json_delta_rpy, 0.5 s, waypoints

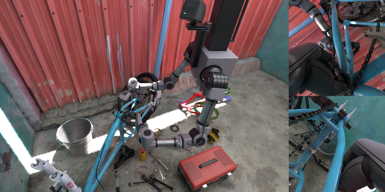R 593 16 447, 24 34 -91, 40 81 42, 0, tips 14 39 123, 21 49 125, 5 49 124, -11 41 60, -27 38 55. L 548 207 544, 92 -39 -3, 39 92 3, 21, tips 19 -30 126, 22 -65 123, 5 -66 124, -12 -43 56, -28 -40 51. Base. Camera 444 940 1335, -2 -77 -64, -100 1 1

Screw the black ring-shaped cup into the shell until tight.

{"right": {"rotation": {"roll": -1.1, "pitch": -1.9, "yaw": 0.6}, "grip": 0.01, "thumb": {"thumb_x": 0.9, "thumb_y": 2.9, "thumb_z": -1.1}, "index": {"index_x": 0.0, "index_y": 2.0, "index_z": 0.0}, "middle": {"middle_x": 0.0, "middle_y": -0.7, "middle_z": -0.3}, "ring": {"ring_x": 0.0, "ring_y": 0.0, "ring_z": -0.1}, "little": {"little_x": 0.0, "little_y": 0.0, "little_z": -0.1}}, "left": {"position": {"x": -2.0, "y": 2.0, "z": -2.0}, "rotation": {"roll": -3.5, "pitch": 1.3, "yaw": 1.3}, "grip": 0.30, "thumb": {"thumb_x": -3.7, "thumb_y": 8.0, "thumb_z": -1.1}, "index": {"index_x": 1.0, "index_y": -6.9, "index_z": 2.2}, "middle": {"middle_x": 0.0, "middle_y": -5.2, "middle_z": 1.2}, "ring": {"ring_x": 0.0, "ring_y": 3.3, "ring_z": 7.7}, "little": {"little_x": 1.1, "little_y": 3.3, "little_z": 6.5}}, "base": {"forward": 0.1, "left": 0.2, "turn_left": 0.0}}
